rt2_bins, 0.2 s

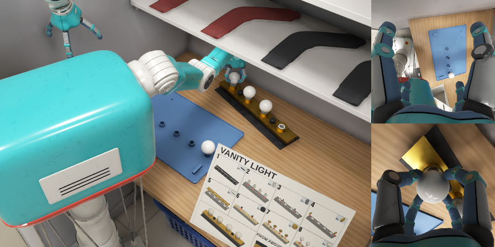R 267 -766 94, 0 -1 -100, -98 -18 0, 47, tips 0 -31 123, 30 0 123, 0 30 123, -31 0 123. L 272 -140 510, 32 -19 -93, 78 -50 37, 126, tips 0 73 123, 73 0 123, 0 -73 123, -73 0 123. Base. Camera -698 70 1157, 58 -36 -73, -51 -86 2

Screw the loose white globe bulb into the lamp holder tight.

0 128 128 128 128 129 193 150 128 127 128 129 128 128 128 129 128 127 128 128 128 128 128 128 128 128 0 128 128 128 128 128 128 128 128 128 128 128 128 128 128 128
